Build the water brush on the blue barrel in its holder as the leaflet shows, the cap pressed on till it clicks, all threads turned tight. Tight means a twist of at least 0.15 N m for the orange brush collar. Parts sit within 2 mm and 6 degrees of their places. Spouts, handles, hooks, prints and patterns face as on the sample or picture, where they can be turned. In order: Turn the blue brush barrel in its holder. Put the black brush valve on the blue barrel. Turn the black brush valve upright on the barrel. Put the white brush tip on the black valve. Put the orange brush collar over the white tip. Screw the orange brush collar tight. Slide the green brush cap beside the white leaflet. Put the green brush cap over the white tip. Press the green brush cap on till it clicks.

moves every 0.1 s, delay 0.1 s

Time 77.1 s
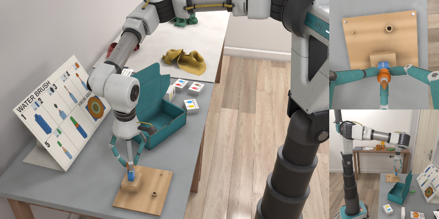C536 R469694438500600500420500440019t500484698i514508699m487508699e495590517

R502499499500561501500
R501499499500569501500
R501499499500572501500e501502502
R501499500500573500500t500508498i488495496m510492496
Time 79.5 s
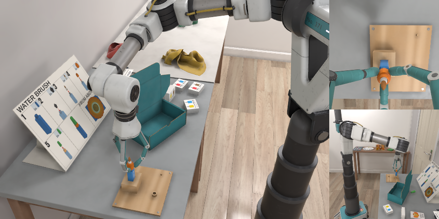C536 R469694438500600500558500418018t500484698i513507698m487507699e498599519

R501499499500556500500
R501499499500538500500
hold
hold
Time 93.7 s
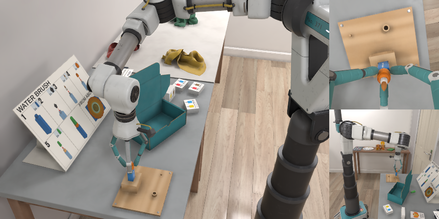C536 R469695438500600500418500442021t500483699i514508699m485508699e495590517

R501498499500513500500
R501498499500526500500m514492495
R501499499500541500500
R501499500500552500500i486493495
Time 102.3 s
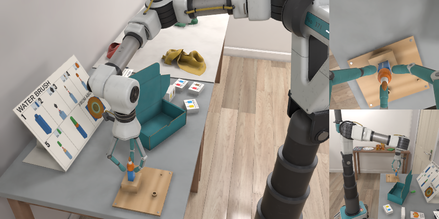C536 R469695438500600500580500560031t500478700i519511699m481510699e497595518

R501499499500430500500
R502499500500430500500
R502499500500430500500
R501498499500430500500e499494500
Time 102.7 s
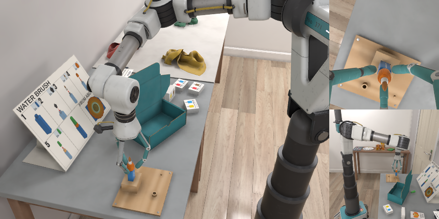C536 R469695438500600500515500599031t500478700i519511699m481510699e496594518

R501498499500429500500
R501498499500429500500
R502499500500429500500
R501499500500430500500
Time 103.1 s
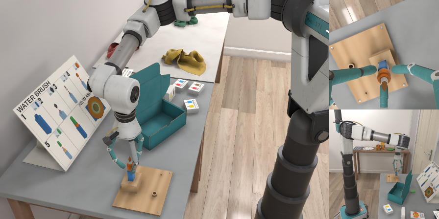C536 R469695438500600500449500586031t500478700i519511699m481510699e496592517

R501499500500430500500
R501499499500430500500
R501498499500430500500e499494500
R502498499500429500500
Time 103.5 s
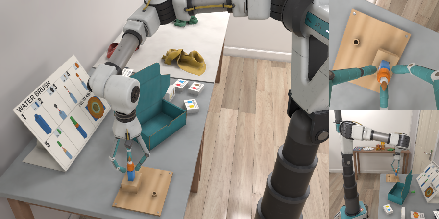C536 R469695438500600500403500526031t500478700i519511699m481510699e496592518

R502498499500433500500
R502499499500441500500
R501499500501455500500
R501499499501473500500
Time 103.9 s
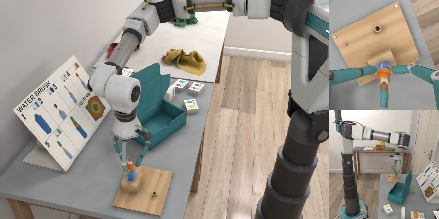C536 R469695438500600500412500452031t500478700i519511699m481510699e495590517

R501499499
hold
hold
hold
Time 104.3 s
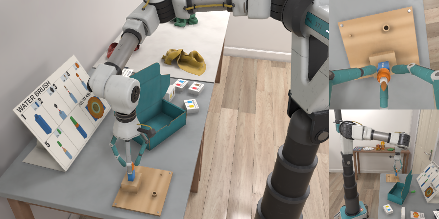C536 R469695438500600501418500442031t500478700i519511699m481510699e495590517

Rt500503500i498499500m502499500
Rt500505500i496498500m504498500
Rt500505500i496498500m504498500
Rt500501500i499499500m501500500
Rt500505498i494496498m507496498
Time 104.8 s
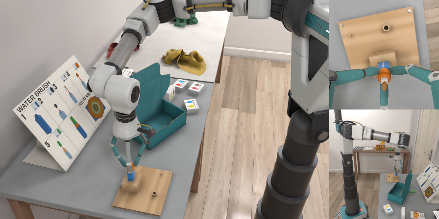C536 R469695438500600501418500442022t500483700i515509699m485509699e495590517

Rt500510497i488493496m512493496
R501499499500501500500t500511496i487493495m513492495
R501499500500505500500t500510497
R501498500500509500500i487492495m513492495
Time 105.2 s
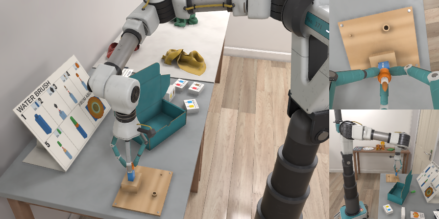C536 R469695438500600500417500443018t500485698i514508699m487508699e495590517

R501498500500513500500
R501499499500516500500t500510497m514492495
R501499499500524500500i486493495
R501499499500533500500m513491495
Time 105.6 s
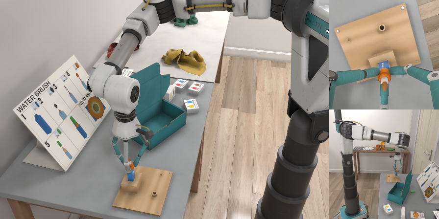C536 R469695438500600500409500459018t500485699i514507699m487508699e495590517

R502499499500539500500t500511497i485493495
R502499499500542500500
R502499499500543501500
R501499499500544501500m514491494e501500503
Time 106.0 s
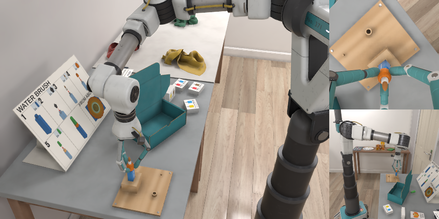C536 R469695438500600500400500502018t500485699i514508699m487508699e496591517

R501499499500544501500
R501499499500544500500
R501499499500544500500
R501499499500542500500
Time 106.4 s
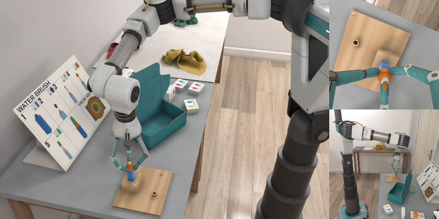C536 R469695438500600500413500549018t500485699i514508699m487508699e496591517

R501499500500531500500
hold
Ri484494495m512489495
hold
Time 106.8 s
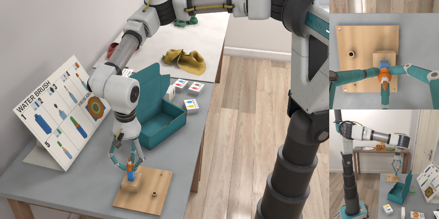C536 R469695438500600500428500570018t500485699i515507699m488509699e496592518

Ri483495494m511488495
R501499499
Rt500505498i491497497m506494497
Rt500501500i501500500m501501500
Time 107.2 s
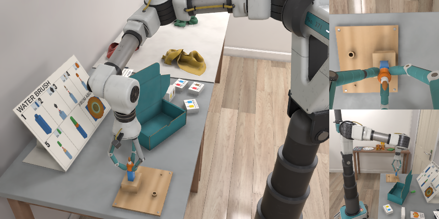C536 R469695438500600500429500570018t500485699i514507699m487508699e496592518

Rt500499500m500501500
Rt500499500i501501500m499501500
Rt500498500i501501500m498500500
Rt500497500i502501500m497501500
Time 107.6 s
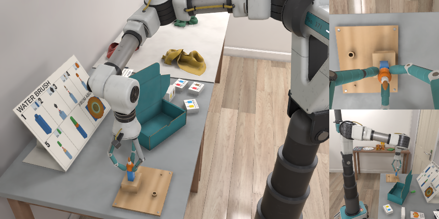C536 R469695438500600500429500570022t500483699i517508699m486510699e496592517

Rt500497500i502501500
Rt500497500i502502500m497501500
hold
Rm498500500
R501499500500498500500t500499500i500501500
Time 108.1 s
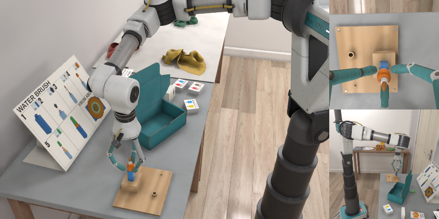C536 R469695438500600500429500570030t500479699i519510699m482511699e496592517

R501499500500493500500
R501498500500489500500
R502498499500486501500m499500500
R502498499500487501500
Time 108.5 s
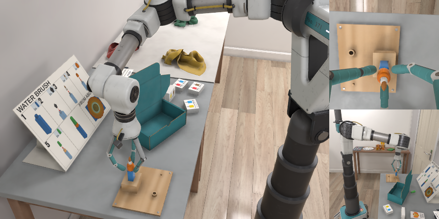C536 R469695438500600500422500563031t500478699i519511699m482511699e496592518

hold
hold
hold
hold
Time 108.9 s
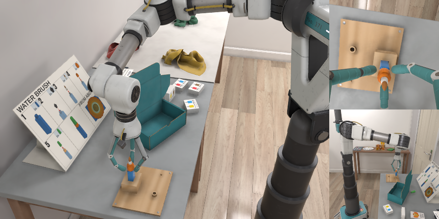C536 R469695438500600500418500557031t500478699i519511699m481511699e496592518

hold
Rt500504500i496498500m503498500
hold
Rt500504500i496498500m503498500
Rt500504500i496498500m503498500
Rt500504500m503498500
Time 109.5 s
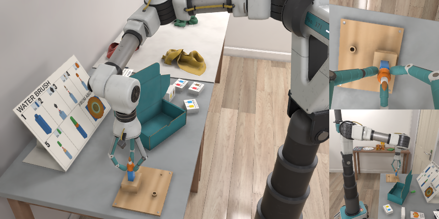C536 R469695438500600500418500557021t500484699i514508699m485509699e496592518

Rt500499500i501500500m504498500
Rt500505498i492495497m507496497
Rt500517493i478487490m520488491
Rt500522492i473485488m524486489
hold
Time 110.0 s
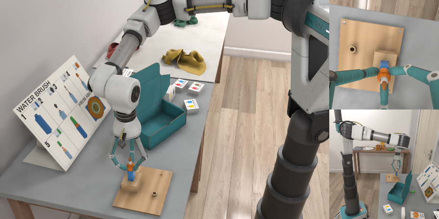C536 R469695438500600500418500557017t500485698i513507699m487508699e496592518

Rt500519493m524486489
Rm524485489
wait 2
R501498500500503500500
R500498500500508500500
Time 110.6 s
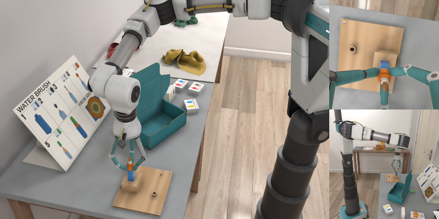C536 R469695438500600500418500558017t500486698i513508699m487508699e496592518

R500499501500513500500
R500499501500516500500
R500499501500518500500
R500499501500518500500
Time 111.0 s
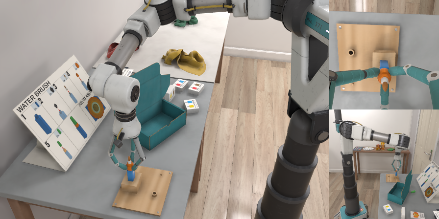C536 R469695439500600500428500570017t500486698i514506699m488509698e496592518

R501499501500518500500t500520493i471485487m524483488
R501499501500518500500t500523491i466485484m527480486e500498501
R502499501500518500500t500526490i463483482m530477484
R502499501500519500500t500527489i461483481m530476483
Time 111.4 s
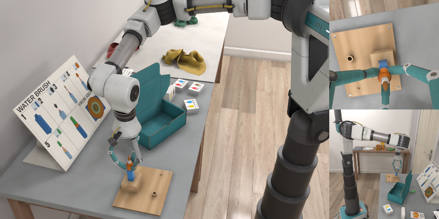C536 R469695439500600500443500582016t500486698i515505699m489509698e496592518

R502499500500519500500
R502499500500518500500i460485481m529475483
R502499500501518500500
R503499500501518500500i459486481m528474483
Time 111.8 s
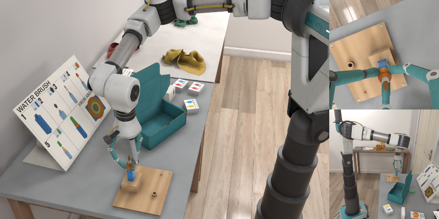C536 R469695439500600500461500592016t500486698i515504699m490509698e496592519

R503499500501519500500
R502499500500519500500t501527489i459487481m527473483
R502499500500518500500
R502499500500518500500t501527489i458488480m526472483
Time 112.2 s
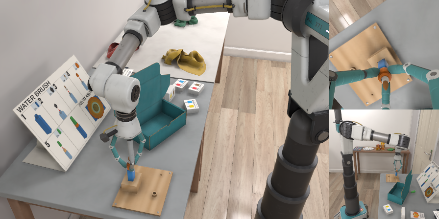C536 R470695439500600500480500598016t500486698i515504699m490509698e496592519

R502499500500515500500
R502499500500510500500t501527489i457489480
hold
Rt501527489i457490480m525470483
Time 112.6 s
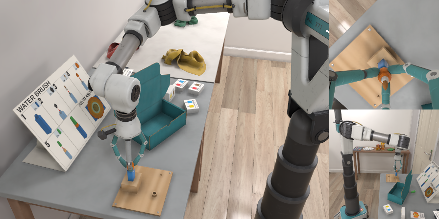C536 R470695439500600500493500600016t500486698i515504699m490509698e496593519

hold
R502500501501501500500
Rt501527489m529473482
hold
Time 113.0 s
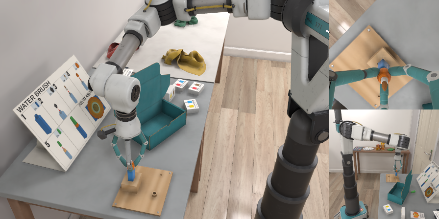C536 R470695439500600500494500600016t500485698i513507698m488507698e496593519

Rt501521493i470488487m523481488
Rt500507498i489497497m508493497
Rt500499500i500501500m499500500
Ri500501500
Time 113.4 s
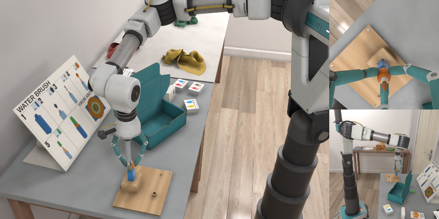C536 R470695439500600500494500600019t500483699i515506699m487508699e496593519

Rt500499500i501502500m498500500
Rt500499500i501502500m498501500
Rt500496500i504504500m494503500
Rt500494500i504504500
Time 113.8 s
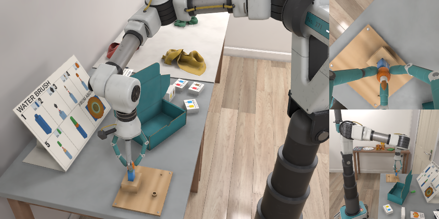C536 R470695439500600500494500600026t500480699i517509699m484509699e496593519

Rt500494500m496502500
Rt500498500
Rt500501501m499501501
Rt500501501
R501498499i501500500
hold
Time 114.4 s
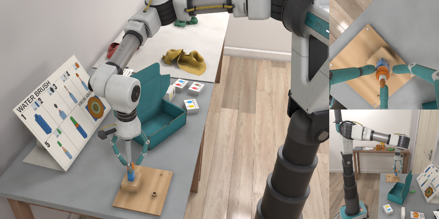C536 R470695439500600500494500600035t500476700i521512699m480512700e496593519

hold
R501499499500490500500t500503499i497498499m504498499
R501499498500479500500t500511497i488493497m513492496
R501499498500467500500t500503499i498499500m503498499
R500498497500459500500t500497501i503502501m496502501
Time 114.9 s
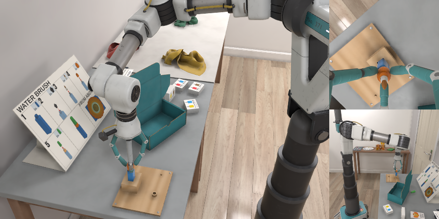C536 R470695439500600500476500597021t500482698i515509698m487507698e496593518

R500498498500454500500i505503502m493504502
R500498498500453500500i502501501m497502501
R501498498500456500500
R501498498500463500500
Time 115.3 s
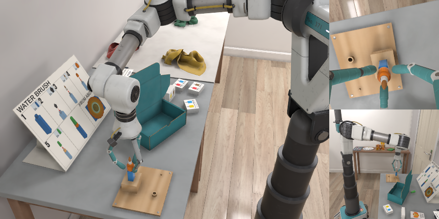C536 R469695439500600500432500574032t500478699i519511700m481511699e496592518

R501498498500475500500
hold
hold
R501499499
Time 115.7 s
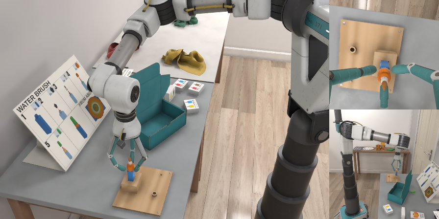C536 R469695438500600500418500557031t500478699i519511700m481511699e496592518

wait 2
Rt500505500i495497500m504498500
hold
Rt500505500i495497500m504498500
Rt500505500i496498500m504497500
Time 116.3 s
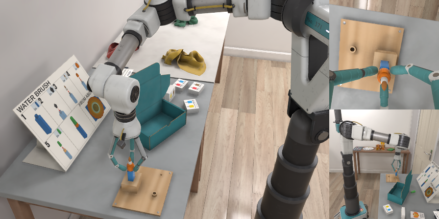C536 R469695438500600500418500557023t500482699i515509700m484509699e496592518

Rt500505498i492496497m507496497
Rt500516494i479487491m521488491
Rt500526489i466480482m533481483
Rt500528488i464479480m536480481
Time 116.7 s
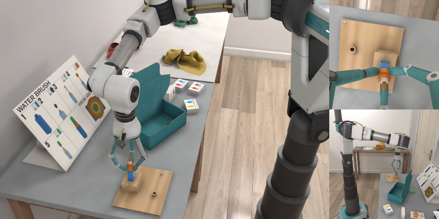C536 R469695438500600500418500557018t500485699i513508699m486508699e496592518

hold
Rt500526489i466478481
hold
Rm537480481
R501498500500502500500
R501498500500508500500
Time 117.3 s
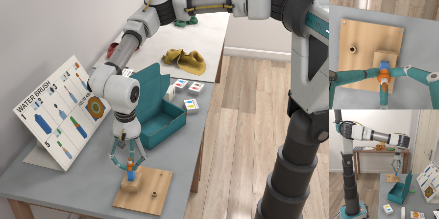C536 R469695438500600500418500558017t500486698i512508699m486508699e496592518

R500499501500513500500e500499501
R500499501500516500500
R500499501500518500500
R501499501500518500500
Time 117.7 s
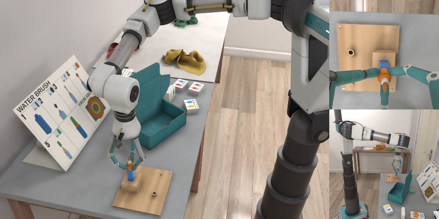C536 R469695439500600500428500570016t500486698i513507699m488509699e496592518

R501499501500518501500
R502499501500518501500i463482481m533478482
R502499501500518500500
R502499501500518500500i461485481m530476483
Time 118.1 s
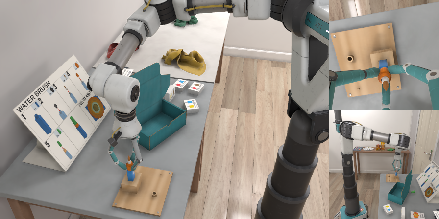C536 R469695439500600500444500583017t500486698i516504699m491511698e496592518

R502499500500518500500i460486481m528475483
R502499500500518500500
R502499500500518500500i458489481m525473484
R502499500500518500500i457490481m524472484
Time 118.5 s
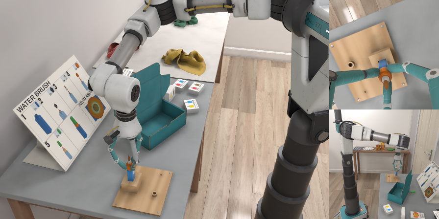C536 R470695439500600500461500592017t500486698i517502699m493511698e496593519

R502499500501519500500i456492481m523471484
R501499500501519500500i455493480m522470484
R501499500501519500500t501526490i454495480m520468484
R501499500500519500500
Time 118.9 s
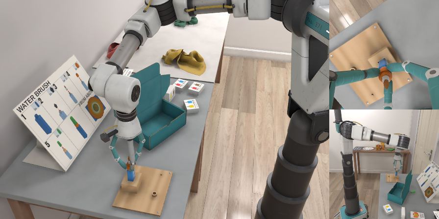C536 R470695439500600500480500598016t500486698i514500698m493513698e496593519

R502499501500516500500t501526489i457498481m522464482
R503499501t501526489i458500482m522462481
Rt501526490i458502483m521460481
hold
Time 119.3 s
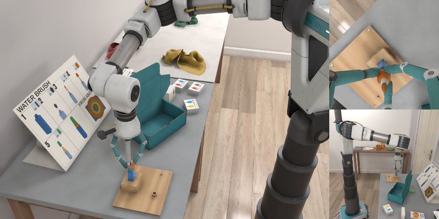C536 R469695439500600500493500600016t500486698i513499697m492513698e497593519

Rt501526490i458504483m520458481
Rt501526489i463508485m523458480
Rt501520492i473502489m523470485
Rt500507498i491501498m507490497
Rt500499500i501500500m499500500
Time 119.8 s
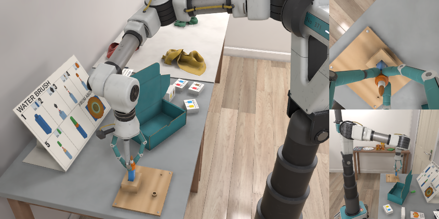C536 R469695439500600500494500600014t500486698i508498697m489513699e497593519

Rt500499500i501501500m499500500
Rt500499500i500502500m498500500
Rt500499500i500503500m497501500
Rt500495500i504507500m494502500
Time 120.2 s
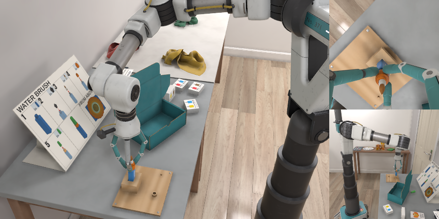C536 R469695439500600500495500600020t500482698i513497697m487514699e497593519

Rt500493501i509512501m494500501
Rt500493501i509514502m495498501
Rt500498500i505509501
Rt500501500i500503501
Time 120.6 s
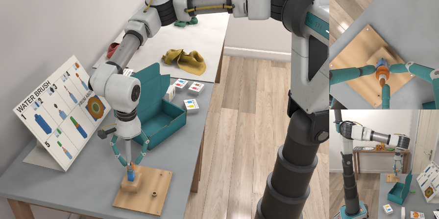C536 R470695439500600500494500600036t500475699i522511699m480513700e497593519

hold
Rm499499500
hold
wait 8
R501499499500486500500t500502500i496498499m504498499
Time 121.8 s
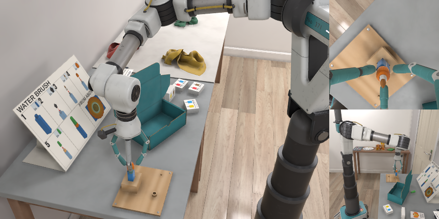C536 R470695439500600500494500600035t500476699i521512700m479512700e497593519

R501499498500470500500t500511497i485491495m516491495e499496499
R500499497500453500500t500502500i496498499m504497499
R500498497500442500500t500497501i504502501m495503501
R500498497500442500500t500496502i507503502m493505502
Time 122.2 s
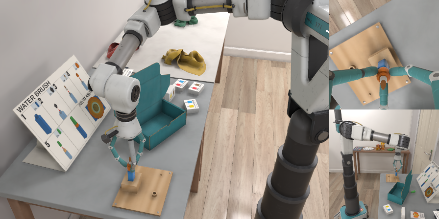C536 R470695439500600500454500589025t500479699i516510698m485509698e496592518

R501498498500448500500i504502502
R501498498500464500500i501500501m499500501
R501499499t500501500
hold
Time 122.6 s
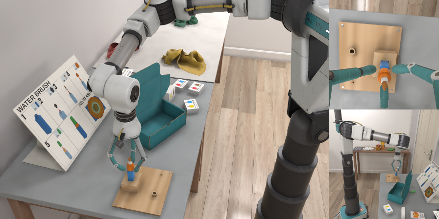C536 R469695438500600500419500559032t500478700i520511700m480511700e496592518

hold
hold
hold
Rt500506500i495497500m505497500
hold
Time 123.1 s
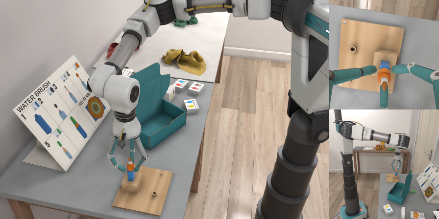C536 R469695438500600500418500557031t500479700i519511700m481511700e496592518

Rt500506500i495497500m505497500
Rt500504498i495498498m505498498
Rt500514494i482490492m518490492
Rt500524490i470483485m530483485
